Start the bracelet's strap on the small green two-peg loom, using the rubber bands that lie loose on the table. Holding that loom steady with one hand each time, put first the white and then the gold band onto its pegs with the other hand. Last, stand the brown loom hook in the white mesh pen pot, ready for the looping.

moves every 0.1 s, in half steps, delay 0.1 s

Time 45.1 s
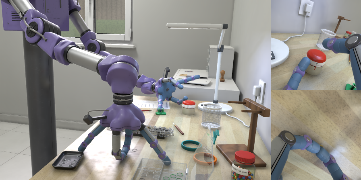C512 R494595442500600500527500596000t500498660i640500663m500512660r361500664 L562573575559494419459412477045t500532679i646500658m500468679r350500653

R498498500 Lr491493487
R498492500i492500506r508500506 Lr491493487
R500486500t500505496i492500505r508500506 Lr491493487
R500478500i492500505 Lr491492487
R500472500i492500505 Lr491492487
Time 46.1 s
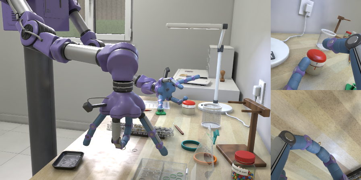C512 R494586442500600500527500596000t500498660i620500675m500513661r371500671 L562573575559494419459412477045t500532679i646500658m500468679r350500653

Ri497500501 Lr491492487
Ri497500501 Lr491492487
R504498509 Lr491493487
R509492531500504500500 Lr491493487
R517486555500508500500 Lr491493487
R524482576500512500500 Lr491492487
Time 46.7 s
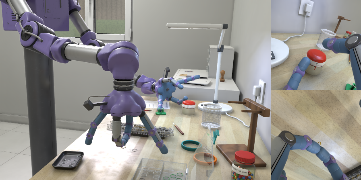C512 R494585445500600500528500596000t500498660i616500677m500513661r371500671 L562573575559494419459412477045t500532679i646500658m500468679r350500653

R527480588502514500500 Lr491492487
R530478591504514499500 Lr491492487
R534478591506514499500 Lr491493487
R536480592506516499500 Lr491493487
R536482590506516499500 Lr491493487
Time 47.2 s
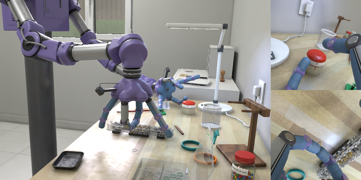C512 R501579467502600501540498592000t500498660i615500677m500513661r371500671 L562573575559494419459412477045t500532679i646500658m500468679r350500653

R536486592507518496500 Lr491493487
R536488592508520492500 Lr491492487
R533490593508520490500 Lr491492487
R531492593507520488500 Lr491493487
R527498596507522488500 Lr491493487
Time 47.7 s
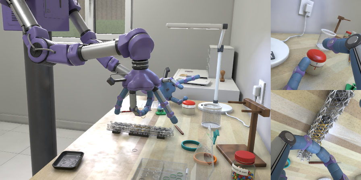C512 R511575491508600506555491583000t500498660i615500677m500513661r371500671 L562573575559494419459412477045t500532679i646500658m500468679r350500653

R525500595507524488500 Lr491493487
R523504597505524488500 Lr491492487
R525506597504522489500 Lr491492487
R527508596502522491500 Lr491493487
R531512593503522497500 Lr491493487
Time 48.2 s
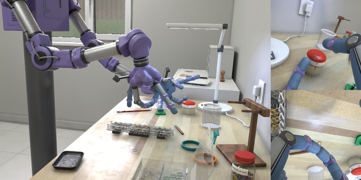C512 R518575517520598507569480569000t500498660i615500677m500513661r371500671 L562573575559494419459412477045t500532679i646500658m500468679r350500653

R536512592504522501500 Lr491493487
R544514588503520503500 Lr491492487
R550512587502520508500 Lr491492487
R555514582501518512500 Lr491493487
R556512571502516516500 Lr491493487
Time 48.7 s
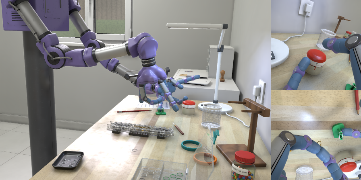C512 R528579541520598506582480554000t500498660i615500677m500513661r371500671 L562573575559494419459412477045t500532679i646500658m500468679r350500653

R549510558501514514500 Lr491493487
R539506544500510510500 Lr491492487
R525506529499506506500 Lr491492487
R511502512 Lr491493487
Lr491493487
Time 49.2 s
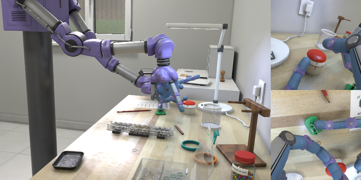C512 R539581555509599504589490544000t500498660i615500677m500513661r371500671 L562573575559494419459412477045t500532679i646500658m500468679r350500653

R500500500502500500500 Lr491493487
Lr491492487
Lr491492487
Lr491492487
Lr491493487
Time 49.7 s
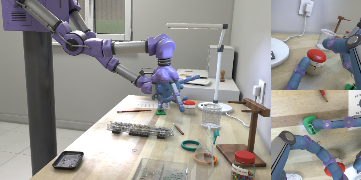C512 R539581555509599505589490544000t500498660i615500677m500513661r371500671 L562573575559494419459412477045t500532679i646500658m500468679r350500653

Lr491493487
Lr491493487
Lr491492487
Lr491492487
R500502500 Lr491492487
R504508501499498502500 Lr491493487
R509516502 Lr491493487
R507522502499498502500 Lr491493487
R502526500 Lr491492487
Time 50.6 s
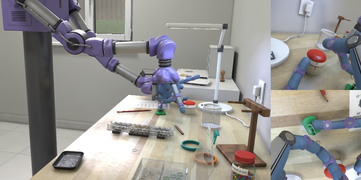C512 R540583556508600504589491545000t500498660i615500677m500513661r371500671 L562573575559494419459412477045t500532679i646500658m500468679r350500653

R498524499 Lr491492487
R496518499 Lr491493487
R491510498 Lr491493487
R487506499500502500500 Lr491493487
R483502498500506500500 Lr491492487
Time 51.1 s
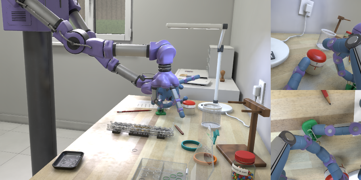C512 R539588555507600504589492545000t500498660i615500677m500513661r371500671 L562573575559494419459412477045t500532679i646500658m500468679r350500653

R483500498500508500500 Lr491492487
R481502498500508500500 Lr491492487
R481500498500506500500 Lr491493487
R481502498500506502500 Lr491493487
R483500498500508500500 Lr491493487
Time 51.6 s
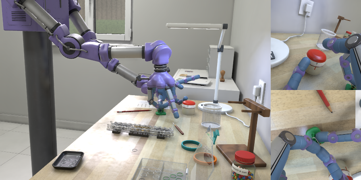C512 R534588555508600503591491540000t500498660i615500677m500513661r371500671 L562573575559494419459412477045t500532679i646500658m500468679r350500653

R483504498504508491500 Lr491493487
R483504496507508480500 Lr491492487
R484508492511504471500 Lr491492487
R488508493512500466500 Lr491492487
R488508493514502464500 Lr491493487
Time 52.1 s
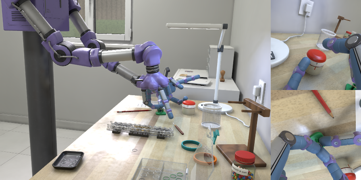C512 R530588554521598508592478533000t500498660i615500677m500513661r371500671 L562573575559494419459412477045t500532679i646500658m500468679r350500653

R490506494514504464500 Lr491493487
R491508496512506464500 Lr491493487
R494508499511508467500 Lr491493487
R495508503508508473500 Lr491492487
R497504505507510480500 Lr491492487
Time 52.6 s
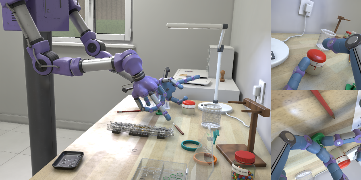C512 R529589553550585516581447526000t500498660i615500677m500513661r371500671 L562573575559494419459412477045t500532679i646500658m500468679r350500653

R499504504505508486500 Lr491493487
R499502506 Lr491493487
R499502504500502498500 Lr491493487
Lr491492487
Lr491492487
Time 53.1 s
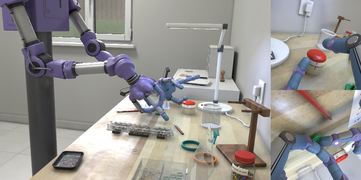C512 R528590555560579516576438520000t500498660i615500677m500513661r371500671 L562573575559494419459412477045t500532679i646500658m500468679r350500653

Lr491493487
Lr491493487
Lr491493487
Lr491492487
Lr491492487
R501500498499498502500 Lr491492487
R503498495499498506500 Lr491493487
R504498493498494509500 Lr491493487
R502498493496492511500 Lr491493487
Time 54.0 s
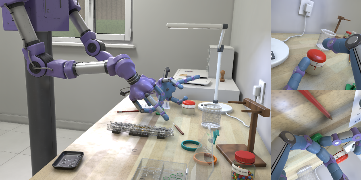C512 R529590554558580516577440521000t500498660i615500677m500513661r371500671 L562573575559494419459412477045t500532679i646500658m500468679r350500653

R505496495494490520500 Lr491492487
R506494499490490529500 Lr491492487
R509492502489492533500 Lr491493487
R509494504488496536500 Lr491493487
R511494504487498538500 Lr491493487
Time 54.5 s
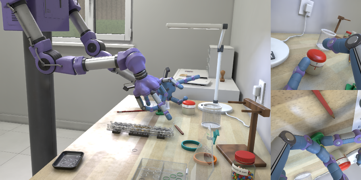C512 R529589554540590515585457530000t500498660i615500677m500512661r371500671 L562573575559494419459412477045t500532679i646500658m500468679r350500653

R514492505487498538500 Lr491492487
R514492507488498534500 Lr491492487
R514494507489496529500 Lr491492487
R514496505492496518500 Lr491493487
R513498503498496507500 Lr491493487
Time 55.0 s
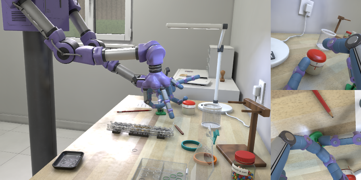C512 R531588555510599504593489536000t500498660i615500677m500512660r371500671 L562573575559494419459412477045t500532679i646500658m500468679r350500653

Lr491492487
Lr491492487
Lr491493487
Lr491493487
Lr491493487
R504500501500496500500 Lr491492487
R511500502500490500500 Lr491492487
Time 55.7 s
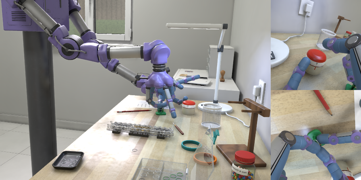C512 R533587555507600503592492537000t500498660i615500677m500512660r371500671 L562573575559494419459412477045t500532679i646500658m500468679r350500653

R517500502500486500500 Lr491493487
R519500504500484500500 Lr491493487
R519500504500482500500 Lr491493487
R517502504500480498500 Lr491492487
R515504505500482498500 Lr491492487
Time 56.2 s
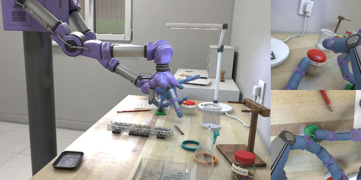C512 R536587556507600504587492549000t500498660i615500677m500512660r371500671 L562573575559494419459412477045t500532679i646500658m500468679r350500653

R512506507500484500500 Lr491492487
R510506508500488500500 Lr491493487
R507506504500492500500 Lr491493487
R505504503 Lr491493487
Lr491492487
